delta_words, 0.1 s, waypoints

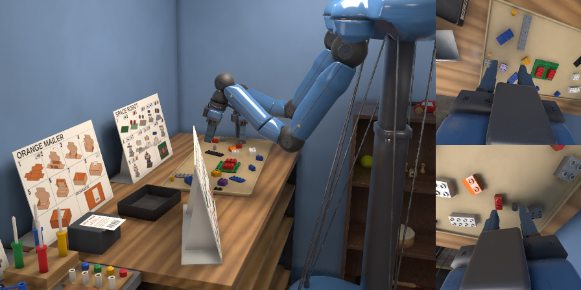R 113 643 2341, 0 100 0, -27 0 96, 43. L -32 499 1808, -26 96 13, 16 -9 98, 44. Base. Camera 706, 0 28 96, 100 0 0

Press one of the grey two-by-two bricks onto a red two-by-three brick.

R right 10 away 61 ccw 5 L right 0 tipaway 0 B501499500
